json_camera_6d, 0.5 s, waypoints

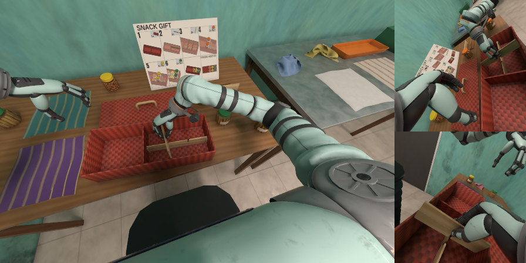R -120 17 486, -6 74 67, -99 6 -16, 0, tips 13 33 105, 20 43 106, 3 47 106. L -336 -58 357, -4 51 86, -62 66 -42, 56, tips 13 -5 104, 18 -74 105, 3 -73 105. Base. Head -17 52. Camera 543, 4 -51 -86
{"right": {"position": [-0.120, 0.017, 0.486], "rotation": [0.155, 0.674, -0.722, -0.986, 0.058, -0.158], "gripper": 0.000, "thumb": [0.013, 0.033, 0.105], "index": [0.020, 0.043, 0.106], "middle": [0.003, 0.047, 0.106]}, "left": {"position": [-0.336, -0.058, 0.357], "rotation": [0.785, 0.550, -0.286, -0.618, 0.663, -0.422], "gripper": 0.056, "thumb": [0.013, -0.005, 0.104], "index": [0.018, -0.074, 0.105], "middle": [0.003, -0.073, 0.105]}, "base": [0.000, 0.000, 0.000], "head": [-0.300, 0.902]}

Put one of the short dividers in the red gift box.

{"right": {"position": [-0.120, 0.026, 0.499], "rotation": [0.088, 0.678, -0.730, -0.993, 0.000, -0.120], "gripper": 0.000, "thumb": [0.016, 0.048, 0.099], "index": [0.017, 0.033, 0.101], "middle": [0.003, 0.041, 0.102]}, "left": {"position": [-0.336, -0.058, 0.358], "rotation": [0.785, 0.549, -0.287, -0.618, 0.663, -0.422], "gripper": 0.056, "thumb": [0.013, -0.006, 0.104], "index": [0.018, -0.074, 0.105], "middle": [0.003, -0.074, 0.105]}, "base": [0.000, 0.000, 0.000], "head": [-0.299, 0.902]}
